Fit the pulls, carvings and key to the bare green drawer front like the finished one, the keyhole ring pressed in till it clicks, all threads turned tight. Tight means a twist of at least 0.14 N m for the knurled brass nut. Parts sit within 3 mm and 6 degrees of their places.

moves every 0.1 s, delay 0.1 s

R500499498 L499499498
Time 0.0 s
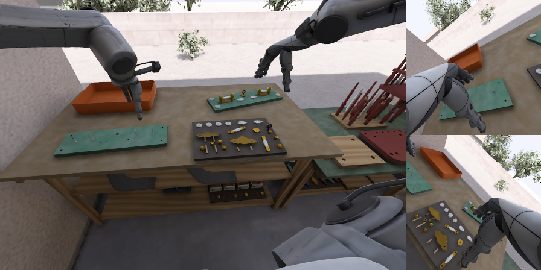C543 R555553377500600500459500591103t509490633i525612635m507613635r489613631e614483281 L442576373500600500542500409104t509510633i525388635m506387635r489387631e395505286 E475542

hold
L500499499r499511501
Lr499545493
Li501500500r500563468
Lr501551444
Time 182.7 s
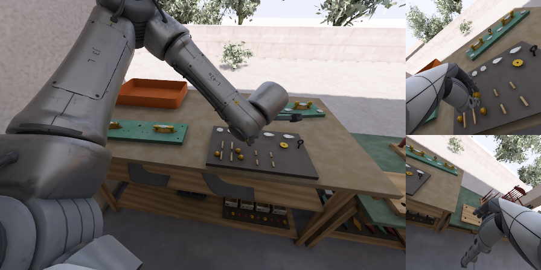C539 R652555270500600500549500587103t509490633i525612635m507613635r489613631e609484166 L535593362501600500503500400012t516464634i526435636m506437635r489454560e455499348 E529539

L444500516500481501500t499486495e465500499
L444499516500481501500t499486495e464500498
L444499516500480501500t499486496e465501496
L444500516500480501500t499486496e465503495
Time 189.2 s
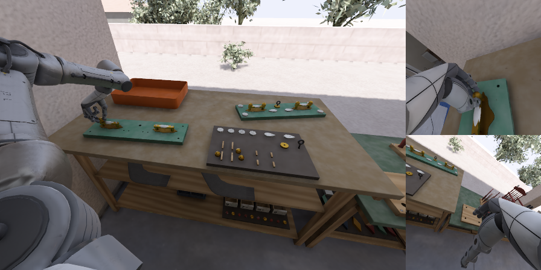C539 R652554270500600500549500587103t509490633i525612635m507613635r489613631e610484166 L377602410500600500592500539012t516464634i526435635m507437635r489454560e393522335 E529539

L501498498501522500500t496487496
L500498498501531499500t496487496i497511497
L500498499500541499500t496487496
L501498499500549500500t496487496
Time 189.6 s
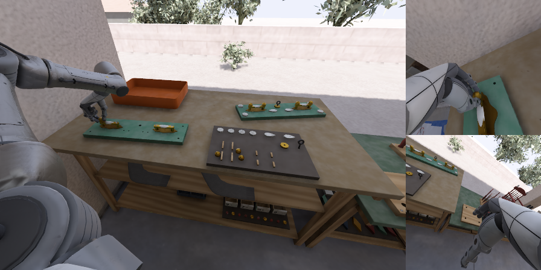C539 R652554270500600500549500587103t509490633i525612635m507613635r489613631e610484166 L377602410500600500600500502012t516464634i526434636m507437635r489454560e383522325 E529539

L501499499501553500500t496487496
L501499499501554499500t496487496
L502499499500554499500t496488496i499512496
L502499499500553499500t496488496
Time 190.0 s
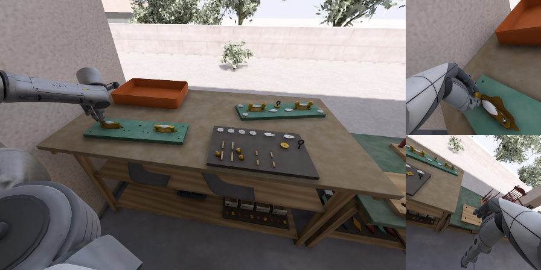C539 R652554270500600500549500587103t509490633i525612635m507613635r489613631e610484167 L377602410499600499572500431012t516463634i525434636m506436635r489454560e371523309 E529539

L502499499501548498500t496488496e486505474
L502499499501543498500t496488496
L502499498500539498500t496488496
L502498498500537499500t496488496i497509496
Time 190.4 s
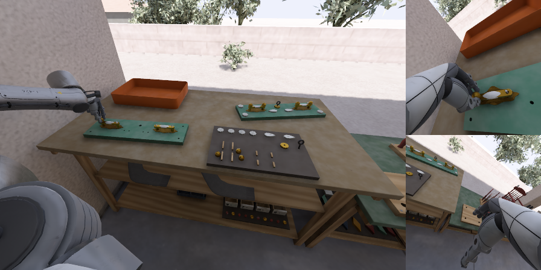C539 R652554270500600500549500587103t509490633i525612635m507613635r489613631e611484167 L378602410499600500511500401011t516463634i527436636m506436635r489454560e367524301 E529539

L502499499500535499500t495488496m501505498
L502499499499535499500t495488496
L502499498499535499500t495488496i498510497
L502498498499537499500t495488496m500504498
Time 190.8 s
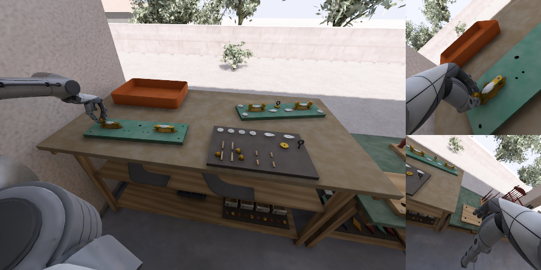C539 R652555270500600500549500587103t509490633i525612635m507613635r489613631e610484167 L377602410499600500460499408012t516464634i526436635m507436635r489454560e370524307 E529539

L502497498499539500500t495488496
L502497498499546500500t495488496e535503553
L503497499500549499500t495487496
L503498500500545499500t495487496
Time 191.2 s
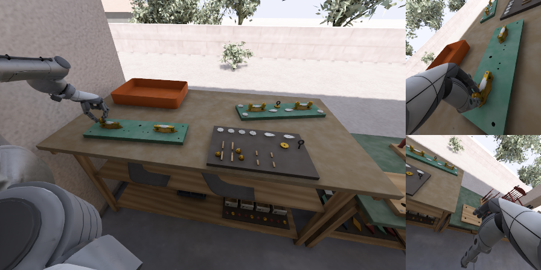C539 R652554270500600500549500587103t509490633i525612635m507613635r489613631e610484166 L377602410499600500414499449012t516464634i525437635m507436635r489454560e383525326 E529539

L503497500500537499500t495486495i499508497m500503499e539539548
L502497499499527500500t495485495
L501499496499517500500t496485495i499506498
L502499495499508500500t495485495
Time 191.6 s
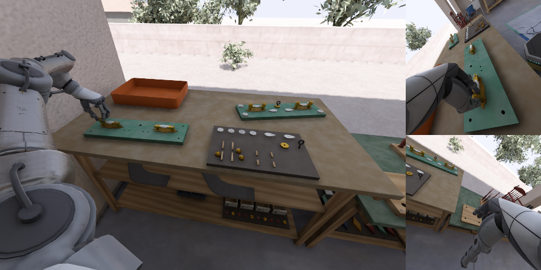C539 R652554270500600500549500587103t509490633i525612635m507613635r489613631e610484166 L378601411500600501400500496012t516465634i526438635m507436635r489454560e398540343 E529539

Lt496485495e506507505
Lt496484495
Lt496484495
Lt496484495
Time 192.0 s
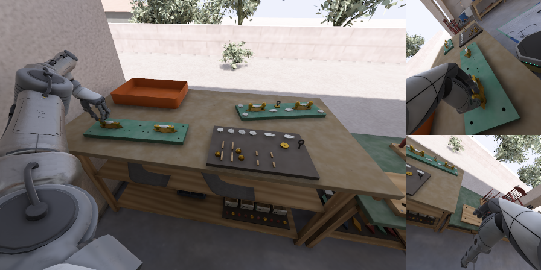C539 R652554270500600500549500587103t509490633i525612635m507613635r489613631e610484166 L378602410501600501400501500012t516466634i526439635m507437634r489454560e399541344 E529539

L501498498499498501500t497489497i499503499m500502500
L499498499499493501500t499498500i500501500m500501500
L498498499500486501500t500501500i500499500m500499500e470481476
L498499498500476501500e455474459
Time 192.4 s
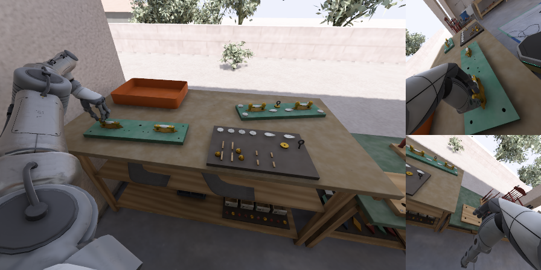C539 R652555270500600500549500587103t509490633i525612635m507613635r489613631e610484166 L377601410500600499400500493013t516466635i526438635m507436635r489454560e393537339 E529539

L498498498500466500500t500501500i500499500m500499500
L498498499501457500500t500501500i500499500m500499500
L499498499501451501500t500503500i500497500m500497500
L499498498501453501500i499498499m500497499
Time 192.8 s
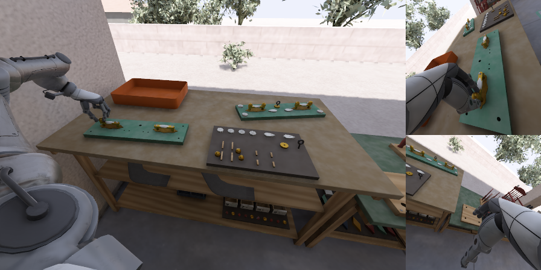C539 R652554270500600500549500587103t509490633i525612635m507613635r489613631e610484167 L377602411500600498417499444017t516468635i526435635m507434635r489454560e376525318 E529539

L499498498502457501500t500501500i499499499
L499498499502461500500
L500497500502465500500m500501500
L500498499502467501500
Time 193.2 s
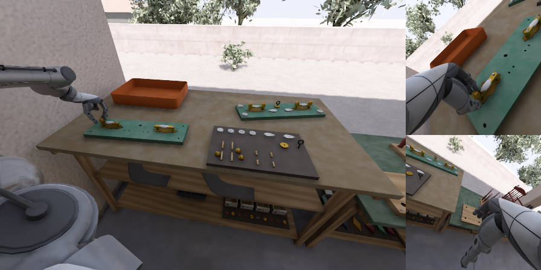C539 R652554270500600500549500587103t509490633i525612635m507613635r489613631e610484167 L377602410500600498465498406022t515469635i526431635m507431634r489454560e370520306 E529539

L501498499502467501500i499503499
L502498499502467500500
L501498500502466500500i499503499
L500498500501462500500i500503500
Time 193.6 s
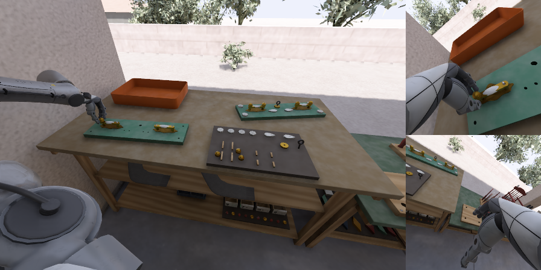C539 R652554270500600500549500587103t509490633i525612635m507613635r489613631e610484167 L377602410500600499513499401021t515469635i525432635m507432634r489454560e370518303 E529539

L500498499501455500500i500503500
L500498499501450500500i500503500
L501498500500448501500
L501499500500448501500
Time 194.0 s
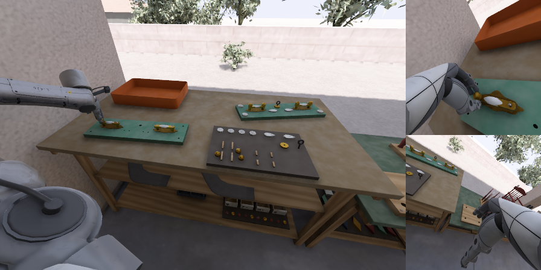C539 R652554270500600500549500587103t509490633i525612635m507613635r489613631e610484167 L377601411501600500572500431020t515469635i526435635m507432634r489454560e373523312 E529539

L501500499500448500500
L501500498499450500500
L502499498499457500500i500499500e523518536
L502499499499465500500
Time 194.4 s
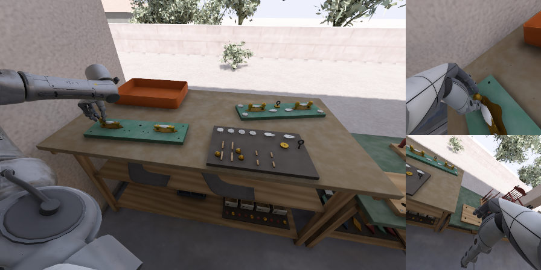C539 R652554270500600500549500587103t509490633i525612635m507613635r489613631e610484167 L377601410500600501600500498020t515470635i525436635m507432634r489454560e380531326 E529539

L502499499499475500500e518508522
L501499499499483500500i500499500
L501498499499490500500i500497500r500501502
L501499499499494500500m500499501r500502505
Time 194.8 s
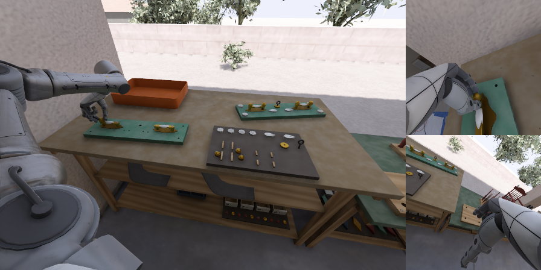C539 R652554270500600500549500587103t509490633i525612635m507613635r489613631e610484166 L377601410500600500595500531021t515470635i525434635m507432634r489454560e386533332 E529539

L501499499i500497501r500501506
Lt500499500r500501506
Lr500501505
Lr500501504
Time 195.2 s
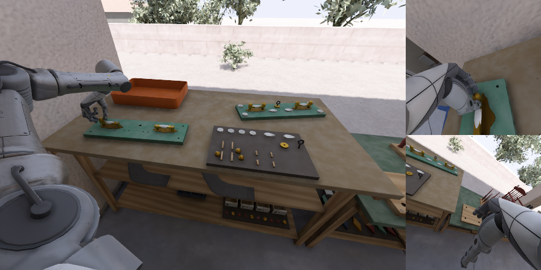C539 R652554270500600500549500587103t509490633i525612635m507613635r489613631e610484166 L377601410500600500594500535022t515469635i525431636m507431635r489456568e386533333 E529539

Lm500499500
L501499499
L502499500r500500501
hold
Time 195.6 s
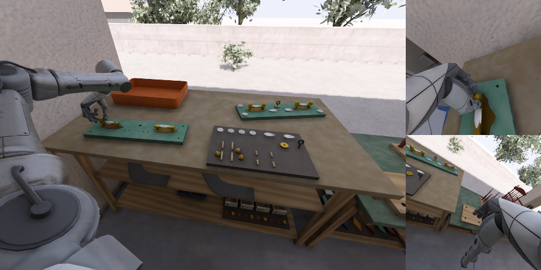C539 R652554270500600500549500587103t509490633i525612635m507613635r489613631e610484166 L377601411500600500594500534022t515469635i525431636m507430635r489457571e387533333 E529539

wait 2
Lt501496500i500504500m500503500
Lt501494500i500506500m500505500
Lt501494500i500506500m500505500
Lt500499500i500502500m500505500
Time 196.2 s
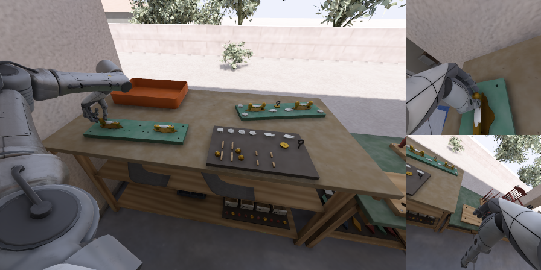C539 R652554270500600500549500587103t509490633i525612635m507613635r489613631e610484166 L377601411500600500594500534015t516465635i526434636m507434635r489457571e387534333 E529539

Lm500505500
Lt501494498i499504498m500501499
Lt501488497i499507498m500502498r500500498
Lt502486496i499507498m500504497r500500497
Lt501487496r500500497
